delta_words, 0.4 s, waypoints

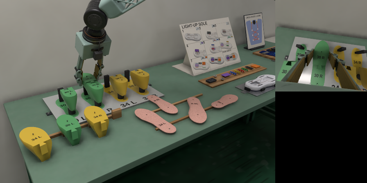R -226 464 1054, -24 90 36, 83 0 55, 67. Camera 570, 0 45 89, 100 0 0

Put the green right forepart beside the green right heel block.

R down 4 tipaway 0 open 17
